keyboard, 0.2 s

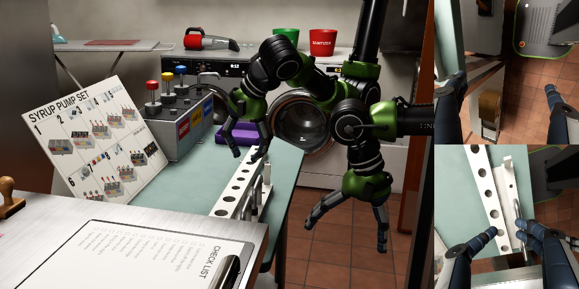R 64 389 1003, 0 100 1, 92 1 -40, 29, tips 0 -24 145, 12 22 147, -12 22 147. L 255 494 819, -25 97 6, 93 25 -26, 126, tips 0 75 145, 12 -74 147, -12 -74 147. Base. Camera 1340, 0 34 94, 100 1 0

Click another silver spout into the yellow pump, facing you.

R> d5 f18 s21 q3
